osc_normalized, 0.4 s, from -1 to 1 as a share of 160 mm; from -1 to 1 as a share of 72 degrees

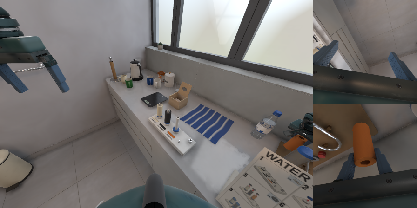R 424 -767 117, 12 -49 -86, 97 25 -1, 41. L 380 316 461, 0 0 -100, 0 100 0, 110. Base. Camera 116 -2 606, 79 -1 -62, -1 -100 0

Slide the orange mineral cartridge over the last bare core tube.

[0.080, 0.231, 0.504, 0.005, 0.000, 0.074, 0.45, 0.000, 0.000, 0.000, 0.000, 0.000, 0.000, -1.00, 0.000, 0.000, 0.000]
